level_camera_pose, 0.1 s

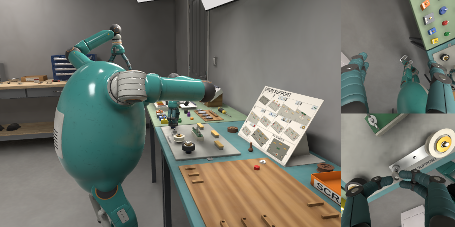R 10 398 1381, -1 100 -2, -33 -3 -94, 11, tips 0 -18 130, 12 10 131, -12 10 131. L -330 121 1737, 3 100 4, 94 -2 -34, 126, tips 0 75 145, 12 -74 147, -12 -74 147. Base. Camera 469, -1 24 97, 100 2 0
R503599595499600498467497406011t500500500i500500500m500500500 L417530684503600504594498466126t500500500i500500500m500500500 B500500500

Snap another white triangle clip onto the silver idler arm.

R502603596499600498467498406000t500507496i500495497m500494497
